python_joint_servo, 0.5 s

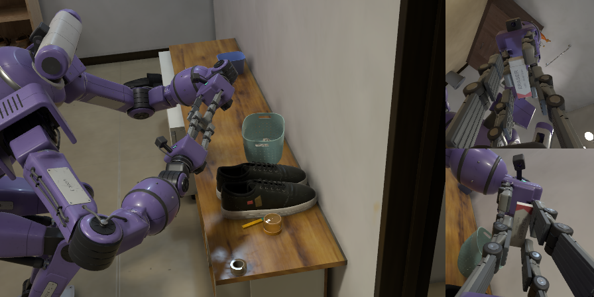R joints 67 80 -42 127 -121 -19 -35, 611 -9 695, 42 89 17, 65 -42 63, 18. L joints 83 46 -9 87 126 -93 75, 625 22 701, -41 -90 -17, 65 -42 63, 33. Torso joints 60. Camera 510 -1482 1485, 9 86 -51, 99 -15 -7
right.servo_j([1.170, 1.397, -0.740, 2.209, -2.116, -0.340, -0.604])
right.gripper.move(0.018)
left.servo_j([1.445, 0.801, -0.152, 1.525, 2.199, -1.627, 1.315])
left.gripper.move(0.033)
torso.move(0.060)

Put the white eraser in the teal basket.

right.gripper.move(0.013)
left.servo_j([1.445, 0.800, -0.153, 1.525, 2.199, -1.626, 1.316])
left.gripper.move(0.013)
